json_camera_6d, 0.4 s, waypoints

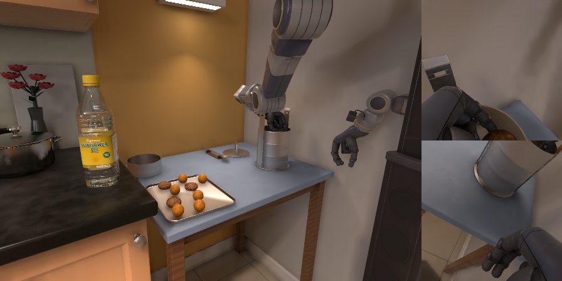R 479 78 848, 8 99 11, -41 -7 91, 25, tips 15 26 124, 23 67 125, 6 67 125, -10 40 66, -21 39 59. L 311 -37 1054, 27 94 -23, -92 17 -36, 26, tips 17 -15 125, 15 -67 126, 7 -44 67, -10 -41 60, -21 -40 54. Base. Camera 403, 0 -97 -26
{"right": {"position": [0.479, 0.078, 0.848], "rotation": [-0.907, 0.115, -0.405, -0.414, -0.070, 0.908], "gripper": 0.025, "thumb": [0.015, 0.026, 0.124], "index": [0.023, 0.067, 0.125], "middle": [0.006, 0.067, 0.125], "ring": [-0.010, 0.040, 0.066], "little": [-0.021, 0.039, 0.059]}, "left": {"position": [0.311, -0.037, 1.054], "rotation": [0.296, -0.310, -0.903, -0.917, 0.172, -0.359], "gripper": 0.026, "thumb": [0.017, -0.015, 0.125], "index": [0.015, -0.067, 0.126], "middle": [0.007, -0.044, 0.067], "ring": [-0.010, -0.041, 0.060], "little": [-0.021, -0.040, 0.054]}, "base": [0.000, 0.000, 0.000]}

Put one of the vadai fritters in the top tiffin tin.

{"right": {"position": [0.479, 0.078, 0.848], "rotation": [-0.907, 0.115, -0.405, -0.414, -0.070, 0.908], "gripper": 0.025, "thumb": [0.015, 0.026, 0.124], "index": [0.023, 0.067, 0.126], "middle": [0.006, 0.068, 0.125], "ring": [-0.010, 0.041, 0.065], "little": [-0.021, 0.039, 0.059]}, "left": {"position": [0.310, -0.012, 1.061], "rotation": [0.299, -0.303, -0.905, -0.918, 0.169, -0.360], "gripper": 0.018, "thumb": [0.017, -0.020, 0.124], "index": [0.016, -0.062, 0.125], "middle": [0.007, -0.044, 0.067], "ring": [-0.010, -0.041, 0.060], "little": [-0.021, -0.040, 0.054]}, "base": [0.000, 0.000, 0.000]}
